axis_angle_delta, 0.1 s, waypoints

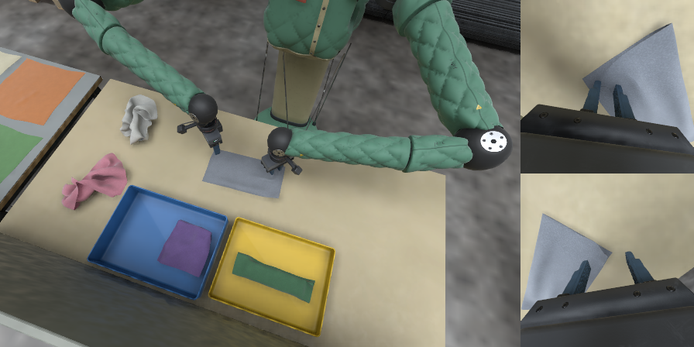R 599 -204 55, 0 0 -100, -67 -74 0, 64. L 603 50 15, 0 0 -100, 75 -67 0, 24. Base. Camera 988 84 847, -39 -9 -92, -31 95 4

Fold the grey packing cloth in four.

right position: 1.7 1.8 0.1; rotation: 0.01 0.01 1.00 6.5
left position: -0.2 0.1 -0.1; rotation: -0.50 -0.01 -0.86 0.7; gripper: 3.6
base: 0.0 0.0 0.1
